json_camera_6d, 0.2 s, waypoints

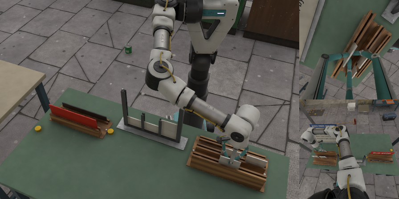R 351 265 1238, 0 68 73, 38 -67 63, 13, tips 0 -6 199, 14 9 199, -13 9 199. Base. Camera 1223, 0 -68 -73
{"arm": {"position": [0.351, 0.265, 1.238], "rotation": [-0.924, -0.279, 0.263, 0.383, -0.674, 0.631], "gripper": 0.013, "thumb": [0.000, -0.006, 0.199], "index": [0.014, 0.009, 0.199], "middle": [-0.013, 0.009, 0.199]}, "base": [0.000, 0.000, 0.000]}

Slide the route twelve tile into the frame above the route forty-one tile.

{"arm": {"position": [0.350, 0.249, 1.221], "rotation": [-0.924, -0.279, 0.263, 0.383, -0.674, 0.631], "gripper": 0.000, "thumb": [0.000, 0.001, 0.197], "index": [0.014, 0.004, 0.199], "middle": [-0.012, 0.004, 0.199]}, "base": [0.000, 0.000, 0.000]}
